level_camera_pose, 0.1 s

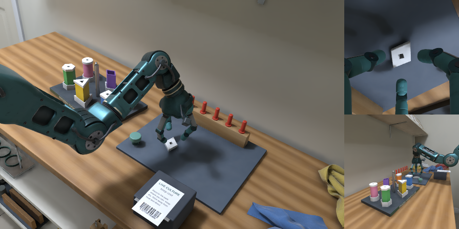R 64 645 742, 0 100 0, -97 0 23, 53, tips 0 -35 152, 30 18 153, -30 17 153. Base. Camera 711, 6 61 79, 100 -10 0
R516661436500600500403500523053t500500500i500500500m500500500 B500500500

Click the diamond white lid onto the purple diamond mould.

R516662436500600500403500523054
